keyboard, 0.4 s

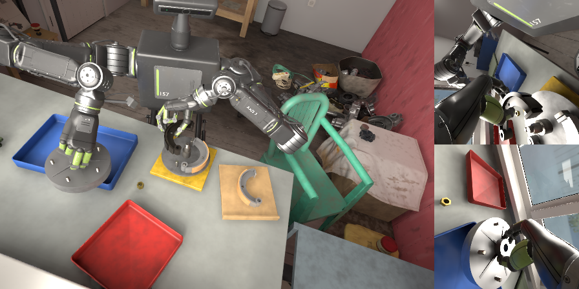R -280 605 415, -42 90 -9, 22 0 -98, 34, tips 16 22 125, 23 70 126, 5 70 125, -10 43 56, -22 41 51. L -46 597 544, -21 87 -45, 94 6 -32, 22, tips 16 -28 124, 23 -66 125, 6 -66 125, -10 -42 56, -22 -41 51. Base. Camera 733, 13 76 64, 99 -16 0

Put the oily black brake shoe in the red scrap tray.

R> x15 L> a3 s12 q1 x15
